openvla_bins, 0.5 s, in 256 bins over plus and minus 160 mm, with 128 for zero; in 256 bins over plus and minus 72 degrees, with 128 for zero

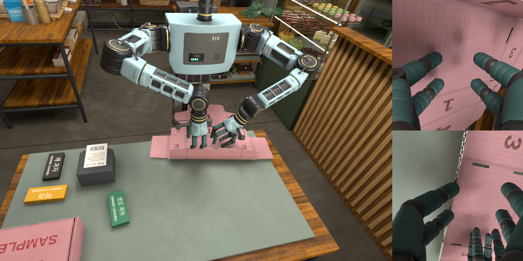R 1 57 934, -5 74 67, -25 -66 71, 46, tips 19 -5 131, 19 57 131, -19 57 131, -19 -13 130. L 98 44 1032, -59 64 50, -78 -30 -55, 35, tips 19 25 131, 19 -25 132, -19 -25 131, -19 25 132. Base. Camera 776, 7 -74 -67

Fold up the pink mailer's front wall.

123 117 137 122 103 80 52 128 128 128 128 112 128 128 112 128 128 128 128 141 133 122 128 128 128 82 128 128 128 128 128 128 128 128 128 128 128 128 128 128 128
